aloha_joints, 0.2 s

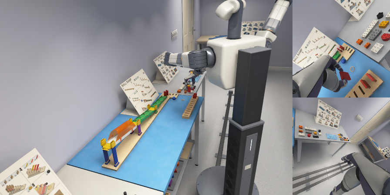R joints -7 146 -40 123 60 9 70, 409 -473 334, 0 0 -100, 100 0 0, 96, tips 15 -12 123, 21 106 124, 4 106 125, -13 107 122, -28 104 102. L joints 79 5 -110 85 -127 97 -60, 528 19 128, -10 14 -98, -81 -59 0, 13, tips 15 -26 124, 15 -65 125, 6 -44 67, -9 -40 59, -21 -39 54. Torso joints 790. Base. Camera -959 860 842, 87 -26 -42, -33 -94 -9
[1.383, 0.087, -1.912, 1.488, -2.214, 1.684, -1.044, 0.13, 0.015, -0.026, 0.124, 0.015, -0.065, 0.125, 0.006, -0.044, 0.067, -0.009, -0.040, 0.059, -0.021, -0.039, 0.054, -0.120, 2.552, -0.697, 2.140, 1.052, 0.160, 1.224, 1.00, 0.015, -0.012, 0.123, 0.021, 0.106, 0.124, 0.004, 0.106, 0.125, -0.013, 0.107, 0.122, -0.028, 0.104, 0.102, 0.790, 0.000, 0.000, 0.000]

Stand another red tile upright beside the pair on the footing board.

[1.436, 0.157, -1.942, 1.495, -2.260, 1.539, -1.231, 0.00, 0.016, -0.036, 0.122, 0.016, -0.057, 0.123, 0.006, -0.044, 0.064, -0.009, -0.041, 0.057, -0.021, -0.040, 0.052, -0.120, 2.553, -0.697, 2.139, 1.051, 0.160, 1.224, 1.00, 0.015, -0.012, 0.123, 0.021, 0.106, 0.124, 0.004, 0.106, 0.125, -0.013, 0.107, 0.122, -0.028, 0.104, 0.102, 0.790, 0.000, 0.000, 0.000]
